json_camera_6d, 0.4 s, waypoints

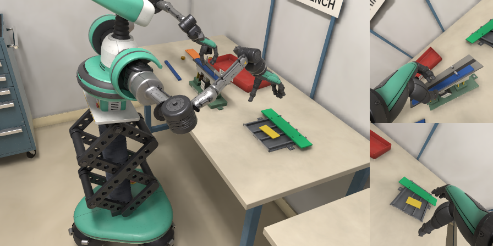R 305 -105 1326, -2 81 59, 92 -22 34, 96, tips 15 -12 123, 21 106 124, 4 106 125, -13 107 122, -28 104 102. L 109 -288 1621, -2 81 59, -91 22 -34, 28, tips 15 -25 124, 23 -68 126, 7 -68 126, -10 -40 66, -22 -39 60. Base. Camera 1750, 2 -81 -58
{"right": {"position": [0.305, -0.105, 1.326], "rotation": [-0.403, -0.542, 0.738, 0.915, -0.223, 0.336], "gripper": 0.096, "thumb": [0.015, -0.012, 0.123], "index": [0.021, 0.106, 0.124], "middle": [0.004, 0.106, 0.125], "ring": [-0.013, 0.107, 0.122], "little": [-0.028, 0.104, 0.102]}, "left": {"position": [0.109, -0.288, 1.621], "rotation": [0.405, 0.543, -0.736, -0.914, 0.222, -0.339], "gripper": 0.028, "thumb": [0.015, -0.025, 0.124], "index": [0.023, -0.068, 0.126], "middle": [0.007, -0.068, 0.126], "ring": [-0.010, -0.040, 0.066], "little": [-0.022, -0.039, 0.060]}, "base": [0.000, 0.000, 0.000]}

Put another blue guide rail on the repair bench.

{"right": {"position": [0.305, -0.105, 1.326], "rotation": [-0.403, -0.542, 0.738, 0.915, -0.223, 0.336], "gripper": 0.096, "thumb": [0.015, -0.012, 0.123], "index": [0.021, 0.106, 0.124], "middle": [0.004, 0.106, 0.125], "ring": [-0.013, 0.107, 0.122], "little": [-0.028, 0.104, 0.102]}, "left": {"position": [0.108, -0.263, 1.640], "rotation": [0.405, 0.538, -0.739, -0.914, 0.217, -0.343], "gripper": 0.028, "thumb": [0.015, -0.025, 0.124], "index": [0.023, -0.069, 0.126], "middle": [0.007, -0.068, 0.126], "ring": [-0.010, -0.040, 0.065], "little": [-0.021, -0.039, 0.060]}, "base": [0.000, 0.000, 0.000]}
